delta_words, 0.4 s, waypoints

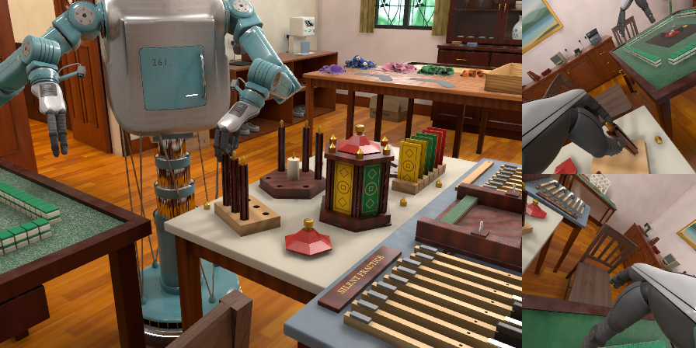R -464 314 1079, 0 100 0, 37 0 -93, 96, tips 15 -12 123, 21 106 124, 4 106 125. L -93 375 1174, -17 98 11, 52 -1 86, 19, tips 15 -23 124, 15 -70 125, 6 -43 74. Base. Camera 544, 0 34 94, 100 1 0

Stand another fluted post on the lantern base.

R right 0 L down 4 tipaway 0 close 8t500495500i500507500m500500500 B500500500
